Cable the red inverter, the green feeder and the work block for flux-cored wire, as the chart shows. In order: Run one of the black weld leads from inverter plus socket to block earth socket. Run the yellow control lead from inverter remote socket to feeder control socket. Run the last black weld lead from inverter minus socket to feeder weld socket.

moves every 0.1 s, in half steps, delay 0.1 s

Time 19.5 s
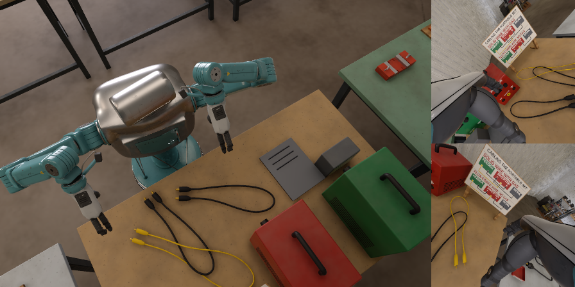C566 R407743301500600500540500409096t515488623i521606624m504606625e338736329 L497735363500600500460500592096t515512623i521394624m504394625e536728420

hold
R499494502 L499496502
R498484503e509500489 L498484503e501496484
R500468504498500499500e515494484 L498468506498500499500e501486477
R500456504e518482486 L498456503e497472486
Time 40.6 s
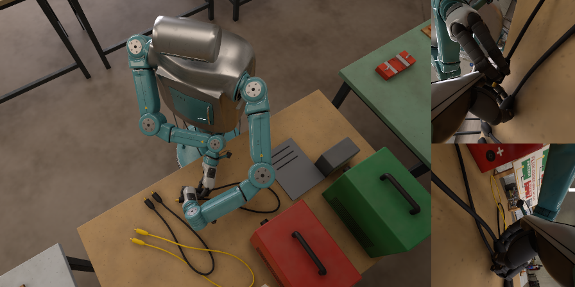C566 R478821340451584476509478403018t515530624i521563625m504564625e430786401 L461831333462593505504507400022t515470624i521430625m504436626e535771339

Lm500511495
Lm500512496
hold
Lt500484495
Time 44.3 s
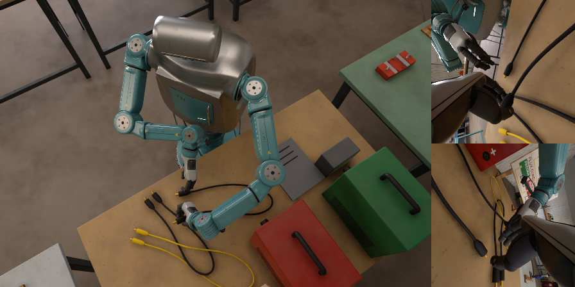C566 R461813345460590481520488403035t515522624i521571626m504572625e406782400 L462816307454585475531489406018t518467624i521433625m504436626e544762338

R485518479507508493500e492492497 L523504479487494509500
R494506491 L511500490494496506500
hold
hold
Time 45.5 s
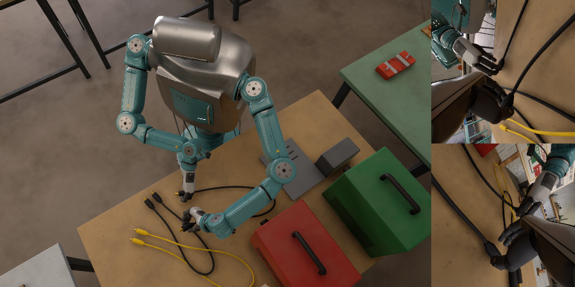C566 R461826340464593490512494401035t515522624i521571626m504571625e408783401 L467816302449578464537483409018t518468624i521434625m503436626e552763340

R500520500
hold
R500504500
Rt500501500
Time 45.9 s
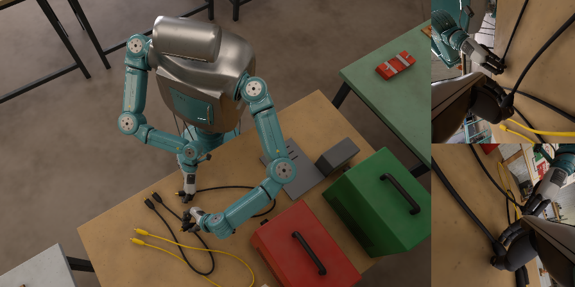C566 R461831340464593490512493401035t515522624i521571626m504571625e409785402 L467816302449578464537483409018t518468624i521434625m503436626e552763340

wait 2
Rt500505500i500494500m500496500
hold
Rt500505500i500494500m500496500
Rt501505500i500494500m500496500
Ri500494500m500496500
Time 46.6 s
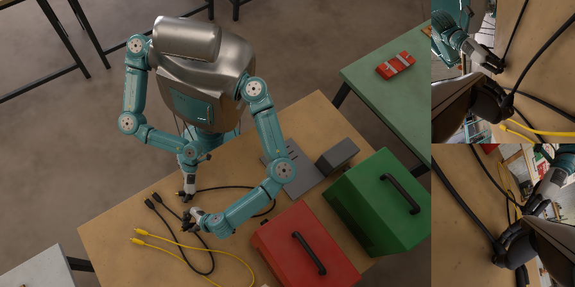C566 R461831340464593490512493401026t514526624i521566626m504568625e409785402 L467816302449578464537483409018t518468624i521434625m503436626e552763340

Rt501505500i500494500m500496500
Rt500499500i500499499m500495500
Rm500495500
Rt501509498i499492498m500499500
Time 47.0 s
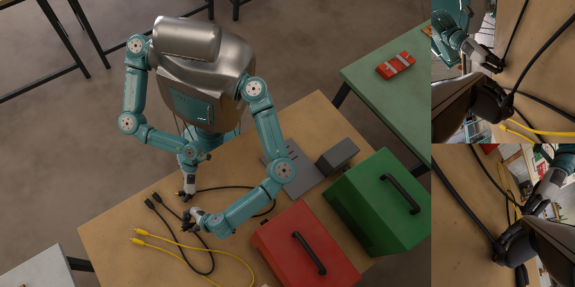C566 R461831340464593489512493401021t515527625i521563626m504564625e409785402 L467816302449578464537483409018t518468624i521434625m503436626e552763340

Rt502518495i499487496m500498498
Rt503524492i499483495m501496497 Li499510497m501510496
Rm501494497
Rt502519494i499486495m500495498
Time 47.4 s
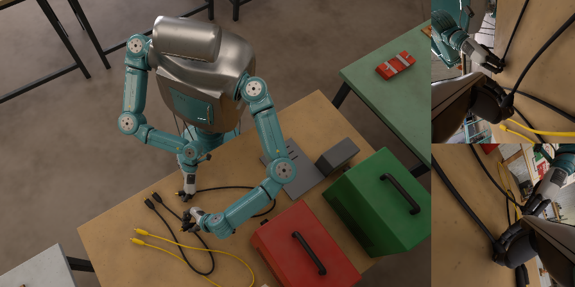C566 R461831340464593490512493401018t515529624i521562626m504563625e409785402 L467816302449578464537483409018t518468624i520434625m504436626e552763340

Rt502516496i499487496m500496499
Rt501515496i500488496
Ri500488496
hold
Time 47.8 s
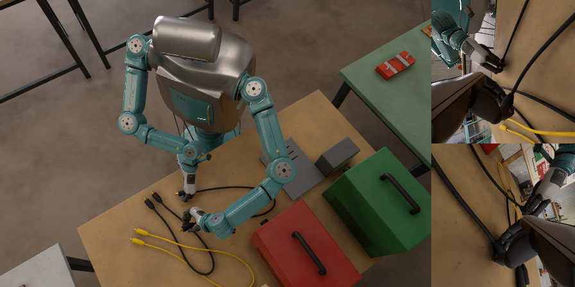C566 R461831340464593489512493401018t515529624i521562626m504563625e409785402 L467816302449578464537483409018t518468624i520434625m504437626e552763340

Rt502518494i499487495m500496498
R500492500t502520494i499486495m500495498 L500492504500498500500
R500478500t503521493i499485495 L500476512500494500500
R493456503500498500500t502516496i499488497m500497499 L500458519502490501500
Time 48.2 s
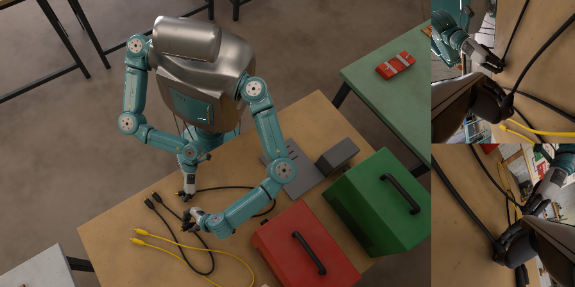C566 R461830340464593490512493401018t515529624i521561626m504563625e409785402 L467816302449578464538483409018t518468624i520434625m504437626e552763340

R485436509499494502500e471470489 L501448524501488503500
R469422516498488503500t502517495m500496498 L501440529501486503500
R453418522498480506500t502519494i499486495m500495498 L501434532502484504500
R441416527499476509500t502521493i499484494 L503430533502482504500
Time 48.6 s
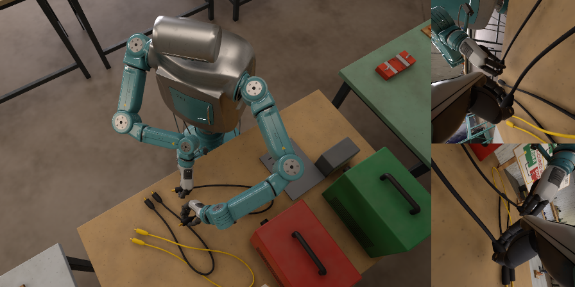C566 R458818342464592487516493402018t515529624i521562627m504563625e403780400 L467805307452578460545483412018t518468624i520434625m504437626e558758341

R436416531499474509500m501494498 L503428533502482504500
R438416532499474509500e419450520 L502430534502484504500e526466507
R439416530499474509500e421446524 L500430533502484504500t499482494i500509497
R437416529499474509500 L500430533502484504500
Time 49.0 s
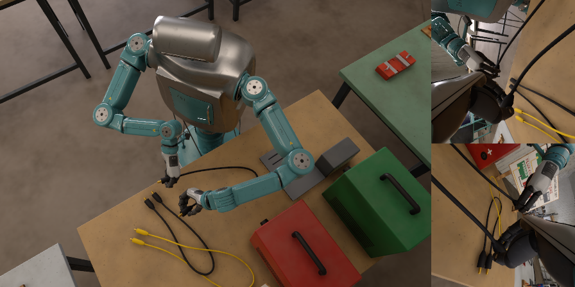C566 R445801347461590479535493406018t515529624i521561626m504563624e386771403 L468790314455577455557486419018t518468624i520434625m504437626e565752343

R436416531499474509500 L500430533502482504500
R436416531500474507500 L500428533502482504500
R439416530500474507500 L502428534502484504500
R439418530499474509500 L502430534502484504500
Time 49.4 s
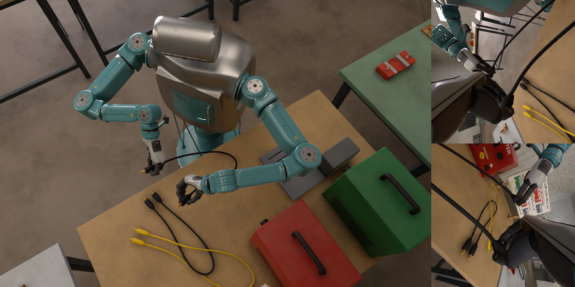C566 R432783353461587470552494415018t515529624i521561626m504563624e371761411 L468776320459576450567488427018t517468624i519434624m504437626e569746344

R437418529499474509500 L501430532502482504500
R436416531499474509500 L501430532503482502500e503466502
R436416531499474509500 L500428533503484502500e497460501
R436416531499474509500 L500432533502484504500
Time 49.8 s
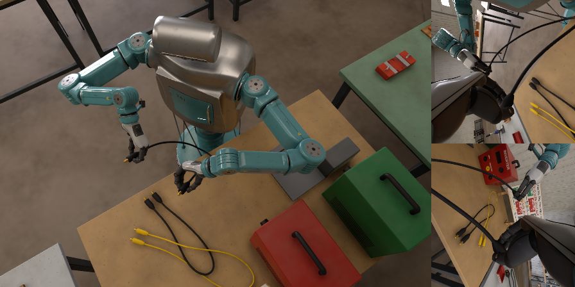C566 R419766359462584462568497427018t515529624i521561626m504563624e359751423 L469761327464576446576491436018t518468624i519434624m504437626e570740345

R437416529500474507500 L500438531502484504500
R444424526500478507500 L501444524502486504500
R454440521498482506500 L501452522502490501500
R470462514500488504500 L500468514502494501500
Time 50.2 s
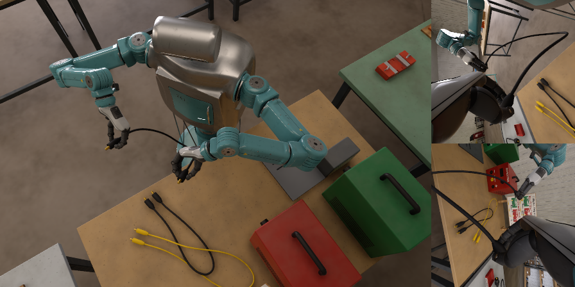C566 R406748365465582454580501440018t515529624i521561626m504563624e352743436 L469747334468576444583494445018t518468624i519434624m504437626e569734345

R485482505 L500486507
hold
hold
hold
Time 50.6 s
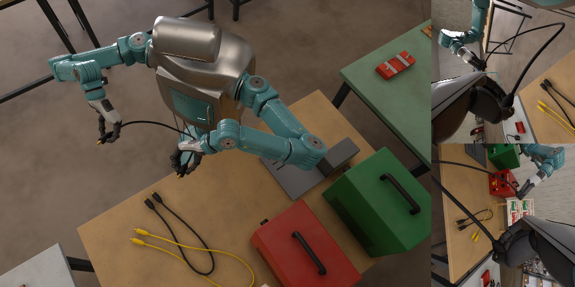C566 R402743367466581452584502445018t515529624i521561626m504563624e351742439 L469743336469576443585495447018t518468624i519434624m504437626e568732345

Lt498482493
hold
hold
hold
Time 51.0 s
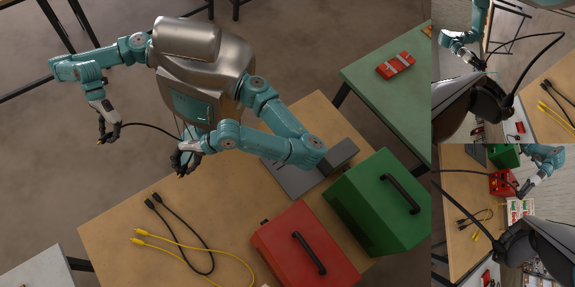C566 R402743367466581452583502445018t515529624i521561626m504563624e351742438 L469743336469576443585495447018t517468624i519434624m504437626e568732345

hold
hold
hold
hold
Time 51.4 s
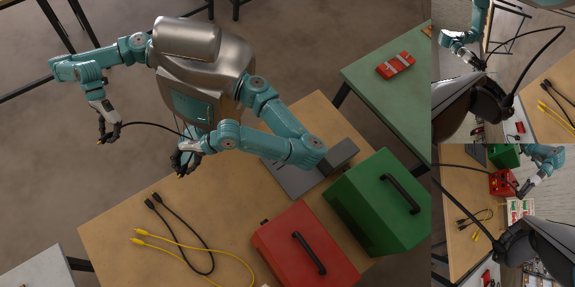C566 R402743367466581452583502445018t515529624i521561626m504563624e351742438 L469743336469576443585495447018t517468623i519434624m504437626e568732345

Rt502522493m500495499
hold
B500500502
B500500509
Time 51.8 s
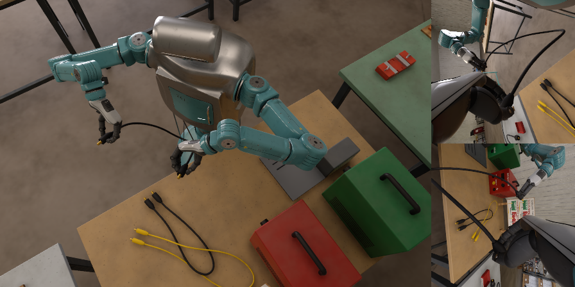C566 R402743367466581452583502445018t515529624i521561626m504563625e351742438 L469743336469576443585495447018t517468623i519434624m504437626e568732345

B500500518
B500500526
B500500534
B500500543
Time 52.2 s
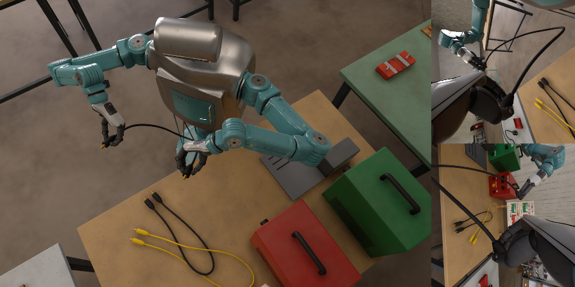C566 R406743363468581450586502449018t515529624i521561626m504563625e352742432 L475743335472576442587495451018t517468623i519434624m504437626e573732349

B499500551
B499500557
B500500562
B500500568
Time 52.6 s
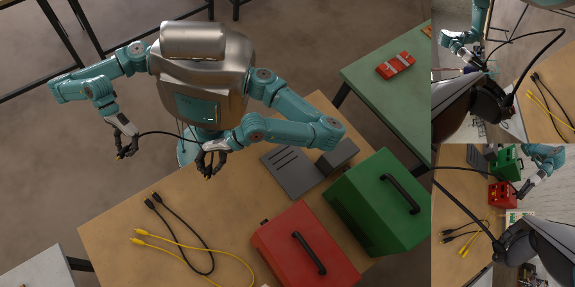C566 R421743352476581446593502462018t515529624i521561626m504563625e357742412 L493743335481576438593495465018t517468623i519434624m504437626e588732364

B500500573
B499500576
B499500578
B499500580
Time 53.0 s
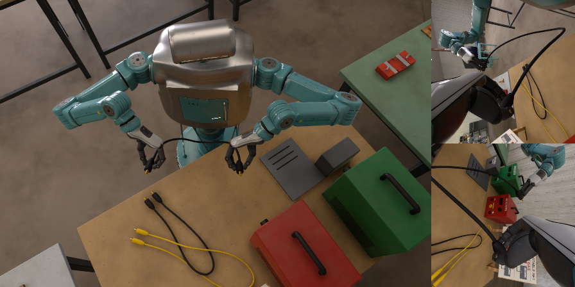C566 R445743340488581442599502483018t515529624i521561626m504563625e369742386 L518743339495576436599495486018t517468623i519434624m504437626e605732388

B500500581
Lt497482494m501510496 B500500581
B500499580
B499499578
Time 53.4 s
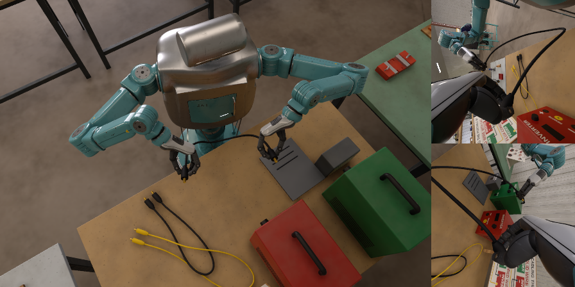C566 R474743334503581441600502508018t515529624i521561626m504563625e389742359 L546743351510576436599495511018t517468623i519434624m504437626e618732420

B499500575
B500500571
B500500566
B500500560
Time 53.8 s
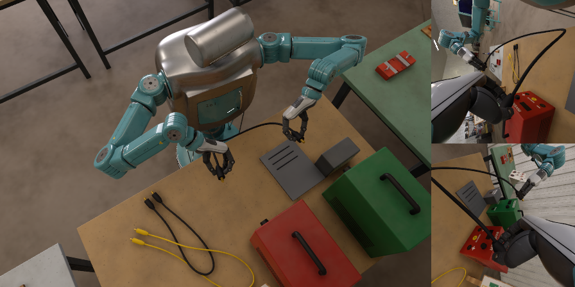C566 R501743335516581443595502531018t515529624i521561626m504563625e413742340 L567743368525576440594495533018t517468624i519434624m504437626e622732451

B500500554
B500500547
B499500539
B499500531
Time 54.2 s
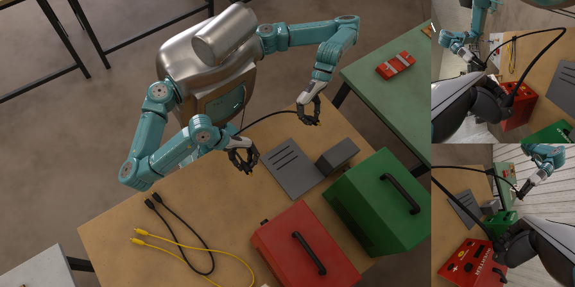C566 R521743339526581447589502546018t515529624i521561626m504563625e434742330 L581743383534576445587495549018t517468624i519434624m504437626e620732474

B500500523
B500500514
L501500498
hold
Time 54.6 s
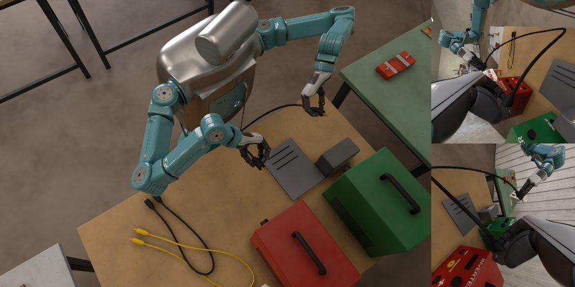C566 R529743343529581449585502553018t515529624i521561626m504563625e443742326 L586743391538576448583495555018t517468624i519434624m504437626e618732485

hold
hold
hold
R499522494502500501500 L505522503503502502500
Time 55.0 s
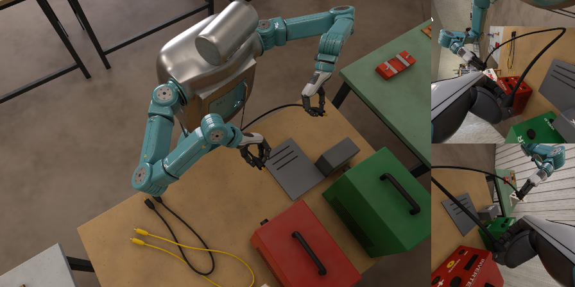C566 R529743343530581449585502553018t515529624i521561626m504563625e443742326 L586743390538576448583495555018t517468624i519434624m504437626e618732485

R500548486505500503500 L512546507507504504500
R499574476507500504500 L517574511510506506500
R498588473510500504500 L520590513512506507500
R498598470511500505500 L524598515514508509500
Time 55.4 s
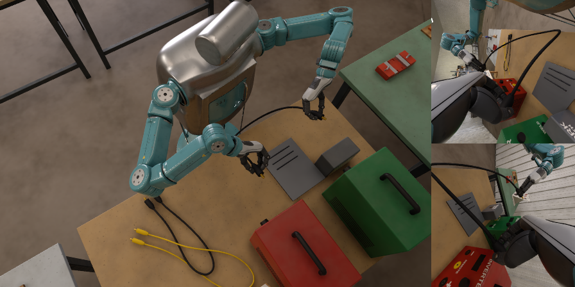C566 R529755339528583452585502553018t515529624i521561626m504563625e440747327 L588755392534580451585495552018t517468624i519434624m504437626e618736487

R498600470510500506500 L524598515515508510500
R500598469510500506500 L524598515515508510500t499481493m501509496
R500598469510500504500 L524598515514508509500e497524517
R498600470510500504500 L524598515514508509500
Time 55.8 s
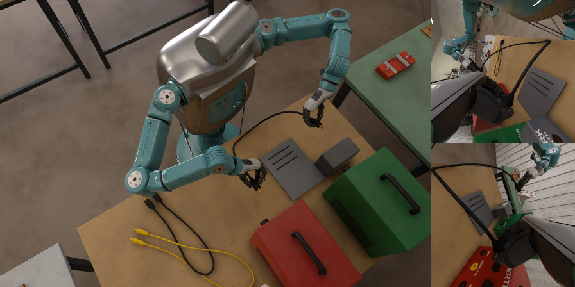C566 R529776333524588459585501553018t515529624i521561626m504563625e433757329 L593776396526587458588496547018t517468624i519434624m505436626e618744492

R496600469510500506500 L524598515514506509500
R499598468510500506500 L522600514515506510500
R500598469510500504500 L525598513514508509500
R498598470510500504500 L524598515514508509500
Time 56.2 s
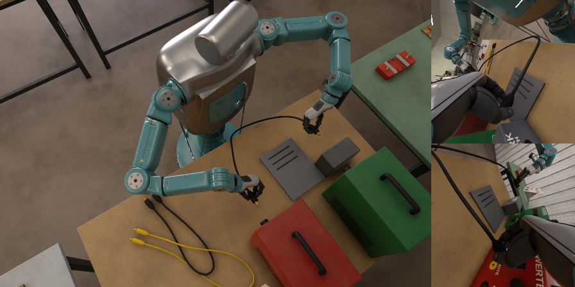C566 R529797327521591465585501553018t515529624i521561626m504563625e430764332 L597797399518592466591498542018t517468624i520434624m505436626e617750494

R498596470508500505500 L522594514515508507500
R499580476508500505500e510520504 L519580512513506506500e500522481
R499560483 L514560509508504505500e501514484
R499530490502500501500 L508532505
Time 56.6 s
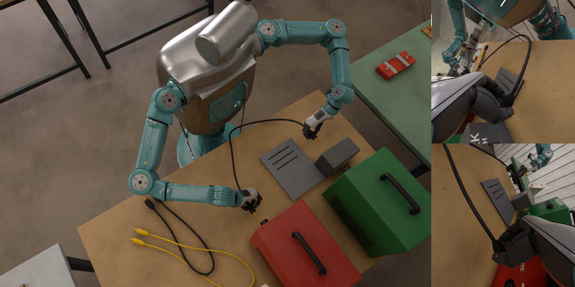C566 R528816321518594471585500553018t515529624i521561626m504563625e431771334 L602815402511596473593500537018t517468624i520434624m505436626e617756491

L502510504502502501500
R500500500
hold
hold
R499500490
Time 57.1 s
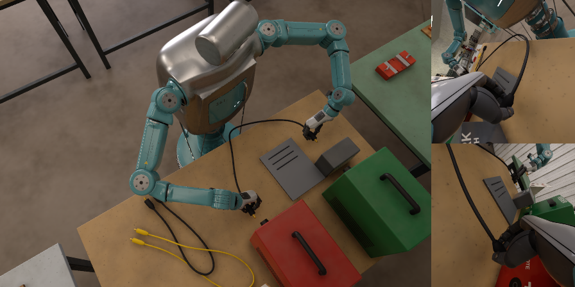C566 R528818320518594472585500553018t515529624i521561626m504563625e431772334 L602818403510596474593500536018t517468624i520434624m505436626e617757490

R499500476498498499500 L500500500
R500500462495496497500
R500500455495496497500
R502500456495498497500 Lt500482494
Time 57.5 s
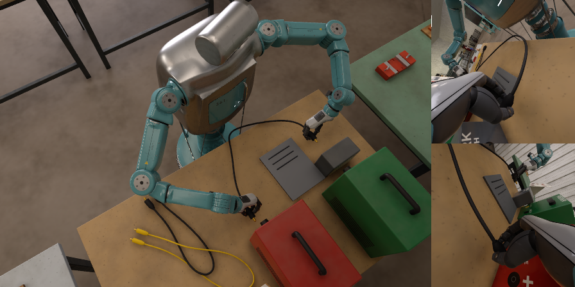C566 R528819316519594471584500554018t515529624i521561626m504563625e432772334 L602818402510596474593500536018t517468624i520434624m505436626e617757490

R505500463497498498500
R507500474
R510500480
R510500485
